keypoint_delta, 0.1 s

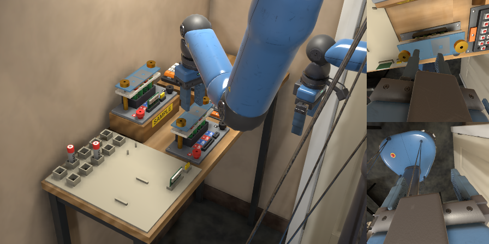R 363 777 1067, 0 100 0, 58 0 82, 94. L 48 745 1095, 0 100 1, 80 0 60, 36. Base. Camera 876, 2 60 80, 100 -3 0

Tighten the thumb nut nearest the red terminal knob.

R500500500 L496499493485501514516501486
